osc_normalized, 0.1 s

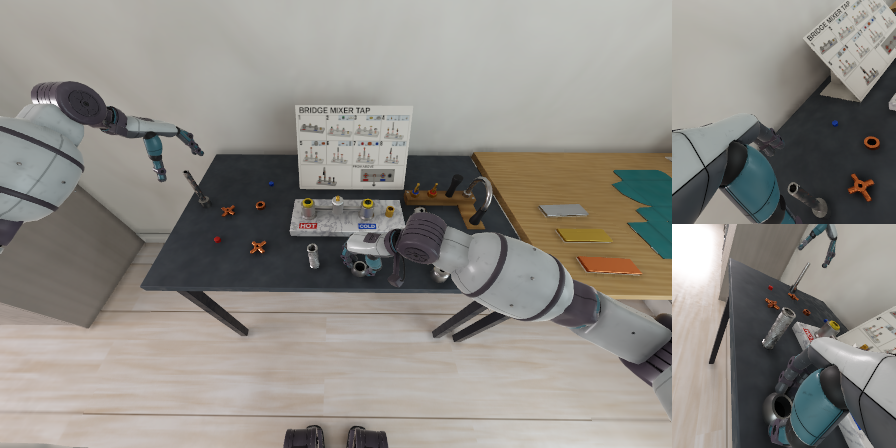R 525 -64 805, 1 1 -100, 59 81 1, 35, tips 21 27 153, 34 83 154, 9 83 154. L 784 503 975, 1 0 -100, -93 36 -1, 119, tips 21 13 152, 34 -130 154, 9 -129 154. Base. Head 1 52. Camera 203 1 1408, 62 1 -78, 2 -100 0

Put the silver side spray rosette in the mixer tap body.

[0.000, 0.000, 0.015, 0.000, 0.000, 0.000, 0.66, 0.000, 0.000, 0.000, 0.000, 0.000, 0.000, 0.000, 0.000, 0.000, 0.000, 0.000, 0.000, 0.000, 0.000, 0.000, -0.96, 0.001, -0.038, 0.006, -0.002, 0.036, 0.005, -0.001, 0.052, 0.000, 0.000, 0.000, 0.000, 0.000, 0.000]
